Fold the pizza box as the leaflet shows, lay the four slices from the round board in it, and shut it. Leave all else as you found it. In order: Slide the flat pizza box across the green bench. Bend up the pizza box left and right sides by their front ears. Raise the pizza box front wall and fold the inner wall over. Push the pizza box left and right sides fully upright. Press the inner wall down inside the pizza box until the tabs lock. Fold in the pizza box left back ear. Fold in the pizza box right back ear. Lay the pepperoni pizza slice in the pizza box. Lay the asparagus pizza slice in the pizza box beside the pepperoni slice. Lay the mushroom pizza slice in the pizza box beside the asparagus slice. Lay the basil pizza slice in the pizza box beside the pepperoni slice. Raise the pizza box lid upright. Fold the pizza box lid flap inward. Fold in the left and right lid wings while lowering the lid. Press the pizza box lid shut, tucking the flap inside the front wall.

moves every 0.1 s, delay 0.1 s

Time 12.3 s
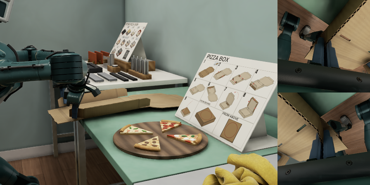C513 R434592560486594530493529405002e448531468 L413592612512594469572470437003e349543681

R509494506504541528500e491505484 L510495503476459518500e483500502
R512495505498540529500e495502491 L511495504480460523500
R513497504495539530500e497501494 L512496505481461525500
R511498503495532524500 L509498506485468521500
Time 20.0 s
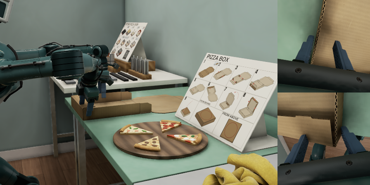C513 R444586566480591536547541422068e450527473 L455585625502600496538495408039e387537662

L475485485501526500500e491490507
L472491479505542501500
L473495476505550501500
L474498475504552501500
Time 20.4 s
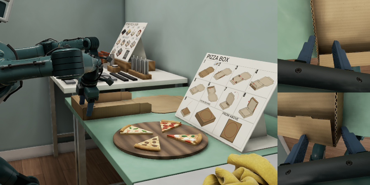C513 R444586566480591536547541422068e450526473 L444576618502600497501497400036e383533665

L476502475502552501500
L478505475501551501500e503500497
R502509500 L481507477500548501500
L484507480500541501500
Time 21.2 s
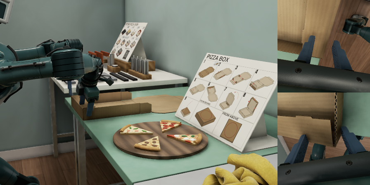C513 R444586566479591535547541422068e450527473 L428578602500600501408501462036e385534663

L501502501
L501506500
L501512500499500501493
L501516500
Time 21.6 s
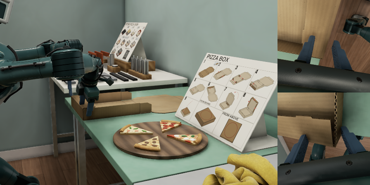C513 R444586566479591535547541422068e450527473 L428579602501600501408501462036e385535663

R502508500497502499503 L501517500
R502506499499501500500 L500516500
R501502499501500501507 L500518500500500500496
R500498498502499501500 L499520500
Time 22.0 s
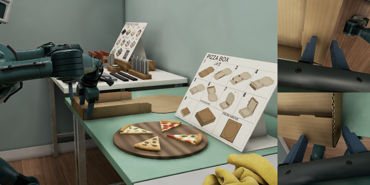C513 R444587566479591536547541422072e450527473 L428585602501600500408501462029e385538664

R499495498502498501504 L497520499500500501492
R500496498 L496515499500500502500
R500499499499498500500 L497510500500500501490
R500500499e501496503 L497507499
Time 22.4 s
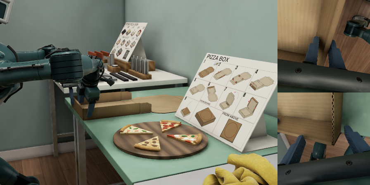C513 R444585565477590538547544424080e449528471 L428590601501600500408501462020e385541664

Re500496500 L496506499
hold
hold
hold
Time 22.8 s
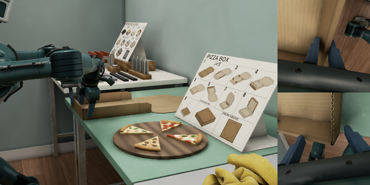C513 R444585565477590536549543424080e449527471 L428590601503600501408503462018e384540664

hold
hold
L497505499
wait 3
L497505500499500503504
L498504500499500503511
R500500500501499500500 L499504500
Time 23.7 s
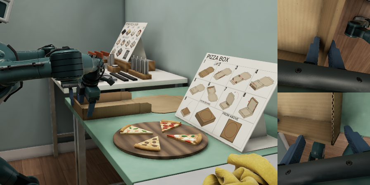C513 R444585565477590536549543424080e449527471 L428590601503600501408503462018e384540664

L501502500
R500500500501500501500 L501506500
L501510500500500501492
L499508499
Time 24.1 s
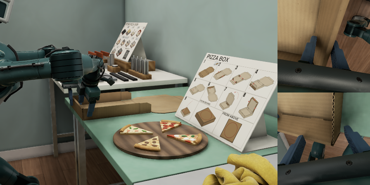C513 R444585565476590537549545425080e449528471 L428591602501600500408501462029e384541664

L497504499500500501483
L497502499
L496502499
R500500500
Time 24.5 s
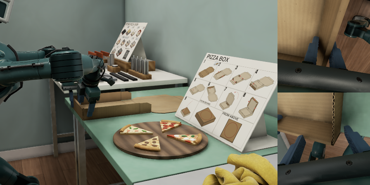C513 R444585565476589538549545425080e449528471 L428592601501600501408501462021e384542664

hold
L498502499499500502500
hold
L498501499
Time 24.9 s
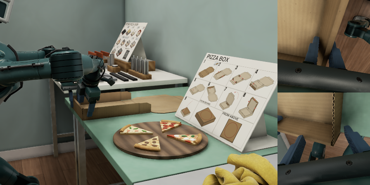C513 R444585565476589538549545425080e449528471 L427592601502600501408502462019e384542664

hold
hold
hold
hold
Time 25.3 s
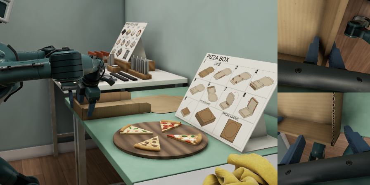C513 R444585565476589538549545425080e449528471 L427592601502600501408502462019e384542664

R499492499492492489490 L498501499500500501500
R499484498484483479480 L498501499500500500500
R498485499484475479500 L498501500500500499500
R498492500487468483484e502479531 L499501500500500499500
